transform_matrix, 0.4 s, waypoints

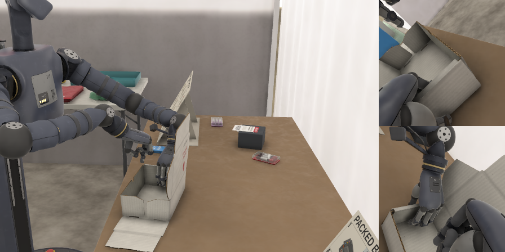R 507 -51 924, 9 8 -99, 74 66 12, 0, tips 21 44 81, 17 48 124, 7 44 75, -10 40 66, -22 39 60. L 551 57 801, 0 0 -100, 9 100 0, 14, tips 15 -41 124, 21 -71 125, 4 -69 125, -12 -69 121, -27 -68 109. Base. Camera 1026 -1304 1516, -26 91 -33, 96 27 1
right matrix: -0.666 0.740 0.092 0.507 0.746 0.661 0.080 -0.051 -0.001 0.121 -0.993 0.924; gripper: 0.000; thumb: 0.021 0.044 0.081; index: 0.017 0.048 0.124; middle: 0.007 0.044 0.075; ring: -0.010 0.040 0.066; little: -0.022 0.039 0.060
left matrix: -0.996 0.094 -0.004 0.551 0.094 0.996 0.001 0.057 0.004 0.000 -1.000 0.801; gripper: 0.014; thumb: 0.015 -0.041 0.124; index: 0.021 -0.071 0.125; middle: 0.004 -0.069 0.125; ring: -0.012 -0.069 0.121; little: -0.027 -0.068 0.109
base: 0.000 0.000 0.000

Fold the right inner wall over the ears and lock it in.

right matrix: -0.843 0.536 0.049 0.517 0.538 0.839 0.081 -0.154 0.003 0.095 -0.995 0.935; index: 0.017 0.047 0.125; middle: 0.006 0.043 0.075; little: -0.022 0.039 0.059
left matrix: -0.999 0.038 0.003 0.549 0.038 0.999 0.022 0.047 -0.002 0.022 -1.000 0.804; gripper: 0.085; thumb: 0.015 0.005 0.125; index: 0.021 -0.102 0.126; middle: 0.004 -0.102 0.126; ring: -0.012 -0.105 0.121; little: -0.027 -0.098 0.105
